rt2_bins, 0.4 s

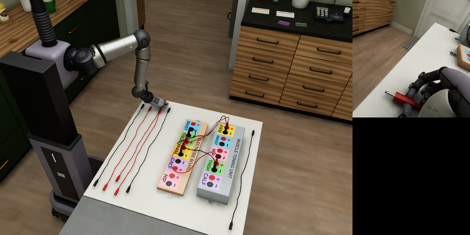R 327 -419 -1, 47 0 -88, 1 -100 0, 1, tips 15 29 90, 18 47 92, 5 37 54, -8 34 49. Base. Camera -890 -952 1185, 68 25 -69, 35 -94 1

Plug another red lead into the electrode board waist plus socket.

0 128 128 133 128 128 128 255 128 128 128 128 128 128 128 129 127 128 128 128 128 128 128
